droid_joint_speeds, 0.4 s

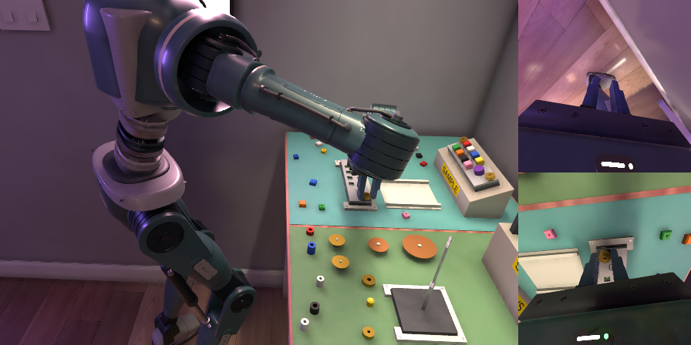R joints 65 64 -88 105 -106 73 161, 411 -316 840, 0 0 -100, -89 46 0, 22. L joints 6 2 147 27 164 23 138, -7 319 404, -2 -1 -100, 100 1 -2, 21. Torso joints 429. Base. Camera -250 -831 1454, 45 68 -57, 84 -54 1

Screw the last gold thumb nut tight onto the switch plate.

[0.00, 0.00, 0.00, 0.00, 0.00, 0.00, 0.04, 0.68, 0.00, 0.00, 0.00, 0.00, 0.00, 0.00, 0.00, 0.81, 0.000, 0.000, 0.000, 0.000]
